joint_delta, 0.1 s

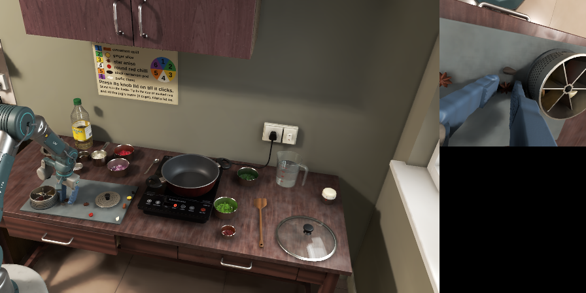R joints 21 44 100 19 35 -6, 580 -164 23, 10 17 -98, 51 84 20, 26. Torso joints 118. Base. Camera -802 -441 1142, 81 -24 -54, -25 -97 5

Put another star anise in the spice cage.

R500501501502495498501 B500500500
